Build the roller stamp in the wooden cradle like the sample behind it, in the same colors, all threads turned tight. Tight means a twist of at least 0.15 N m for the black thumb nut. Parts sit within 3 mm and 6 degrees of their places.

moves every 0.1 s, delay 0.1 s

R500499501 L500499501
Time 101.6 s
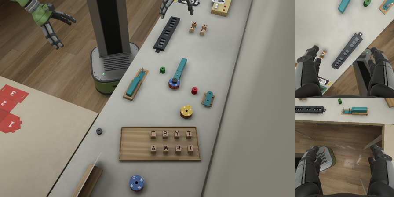C556 R407664452555583498478512403126t518426647i518574647m482574647r482426647e380638525 L536665493500600500402500481126t518574647i518426647m482426647r482574647e501630556

B502499502
B508495507
B516489515
B524483522
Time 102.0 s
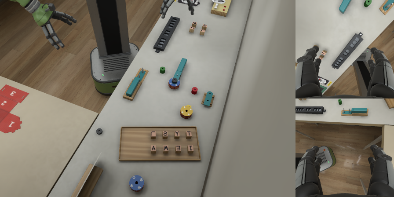C556 R408663451555583499480512403126t518426647i518574647m482574647r482426647e380638524 L537664493500600500402500479126t518574647i518426647m482426647r482574647e501630555

B531479529
B539475535
B545471541
B550468546
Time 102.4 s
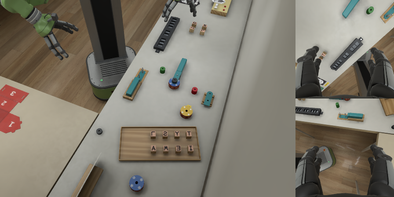C556 R415664433555583504488512401126t518426647i518574647m482574647r482426647e381638506 L540664487500600500404500471126t518574647i518426647m482426647r482574647e499630547

B554466550
B557464553
B559463555
B560463555
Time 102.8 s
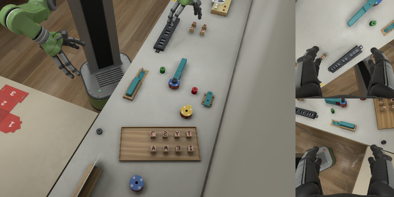C556 R433664404554583513505512401126t518426647i518574647m482574647r482426647e388638468 L547665478500600500410500456126t518574647i518426647m482426647r482574647e497630529

B560463554
B558464553
R500499502 L500500502 B555466550
B550468546
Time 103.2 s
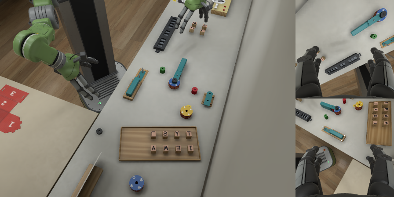C556 R450664383552583520518513402126t518426647i518574647m482574647r482426647e396638444 L554665471500600500417500444126t518574647i518426647m482426647r482574647e497630517

B545471542
B539474537
B533479530
B525483523
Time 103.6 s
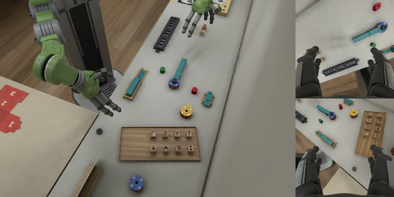C556 R468664367549583526529513405126t518426647i518574647m482574647r482426647e407638420 L560665466500600500424500435126t518574647i518426647m482426647r482574647e498630505

B517489516
B509494509
hold
hold
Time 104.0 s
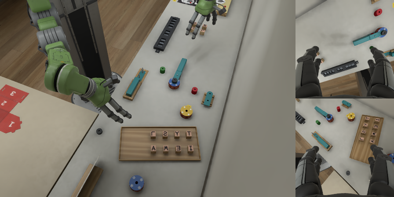C556 R475664361548583528533513406126t518426647i518574647m482574647r482426647e413638410 L563665464500600500427500432126t518574647i518426647m482426647r482574647e500630500

hold
hold
hold
hold
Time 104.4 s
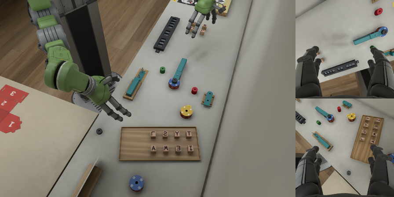C556 R474664362548583528533512406126t518426647i518574647m482574647r482426647e413638410 L563664465500600500427500432126t518574647i518426647m482426647r482574647e500630500

hold
hold
hold
hold
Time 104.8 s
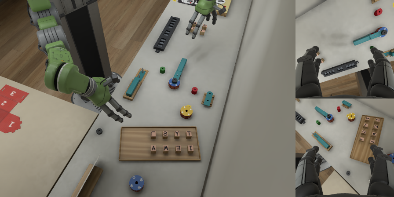C556 R474664362548583528533512406126t518426647i518574647m482574647r482426647e413638410 L563665465500600500427500432126t518574647i518426647m482426647r482574647e500630500

R500501497495494499500t500503500i500497500m500497500r500503500 L498504492498499497500t500497500i500504500m500504500r500496500
R502503493489487497500t500509500i500491500m500491500r500509500 L498509481496497494500t500491500i500509500m500509500r500491500
R504505487480477495500t500512500i500488500m500488500r500512500 L496515467494496491500t500488500i500512500m500512500r500488500
R505506482473468494500t500510500i500489500m500489500r500511500 L495519458492495488500t500490500i500511500m500511500r500489500
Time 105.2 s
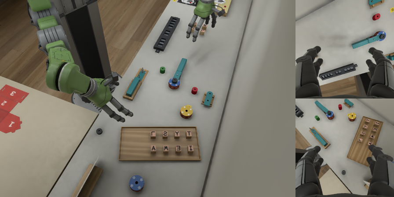C556 R475665359547585524549497413114t518435647i518565647m482565647r482435647e414638409 L563668458507600495429502429114t518565647i518435647m482435647r482565647e498637498

R505508479469461494500t500507500i500489500m500490500r500511500e504498497 L494523453490494487500t500493500i500511500m500511500r500489500e487536491
R506509478467457495500t500505500i500489500m500489500r500511500e507496496 L495525451489493486500t500494500i500511500m500511500r500489500e491519495
R506509478466455497500t500505500i500489500m500489500r500511500 L495525451489494486500t500495500i500511500m500511500r500489500
R507509477466455499500t500506500i500490500m500489500r500510500 L495525451488494485500t500494500i500511500m500511500r500489500
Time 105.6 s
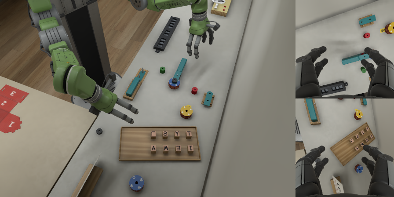C556 R478669351543589512583466455094t518443647i518553647m482553647r482447647e416637408 L562677440524596486436504423094t518557647i518447647m482447647r482553647e494646496

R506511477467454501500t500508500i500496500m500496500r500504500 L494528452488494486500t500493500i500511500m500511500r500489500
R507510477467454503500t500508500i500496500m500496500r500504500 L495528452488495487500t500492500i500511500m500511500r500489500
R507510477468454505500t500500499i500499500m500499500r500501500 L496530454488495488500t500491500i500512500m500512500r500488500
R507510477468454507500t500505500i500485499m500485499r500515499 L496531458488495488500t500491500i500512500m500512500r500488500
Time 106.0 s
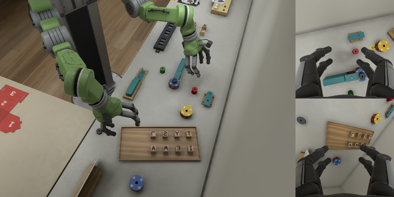C556 R481673340539592497588464532078t518452647i518546647m482546647r482454647e419637407 L560688419542587474443503418072t518548647i518460647m482460647r482540647e488655493

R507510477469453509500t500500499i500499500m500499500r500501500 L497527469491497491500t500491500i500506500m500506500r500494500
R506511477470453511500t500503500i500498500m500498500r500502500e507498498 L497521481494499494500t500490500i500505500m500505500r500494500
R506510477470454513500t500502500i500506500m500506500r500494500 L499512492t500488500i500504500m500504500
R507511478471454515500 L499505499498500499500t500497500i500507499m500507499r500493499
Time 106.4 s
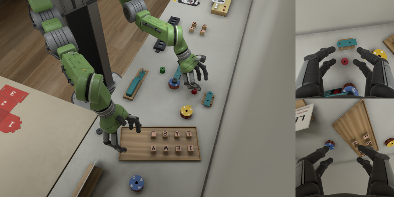C556 R483678329534592481548500588072t518453646i518541647m482541647r482459647e422636406 L560698407552579468446501416051t518536647i518469647m482469647r482530647e484661491

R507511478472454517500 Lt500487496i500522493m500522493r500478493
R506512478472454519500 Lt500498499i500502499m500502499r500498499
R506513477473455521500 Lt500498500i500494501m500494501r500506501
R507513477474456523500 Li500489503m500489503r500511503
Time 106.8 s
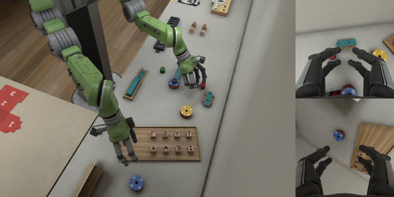C556 R487684318528589464472544586073t518455647i518544647m482544647r482456647e426637404 L560699407553578467446500416034t518528646i518477645m482477645r482522645e484661492

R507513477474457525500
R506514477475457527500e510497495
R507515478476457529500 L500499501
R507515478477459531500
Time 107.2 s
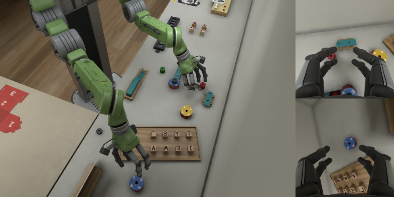C556 R489688309523584451421546542073t518455647i518544647m482544647r482456647e429637403 L560699407553578467446500416040t518528646i518472646m482472646r482527646e484661492

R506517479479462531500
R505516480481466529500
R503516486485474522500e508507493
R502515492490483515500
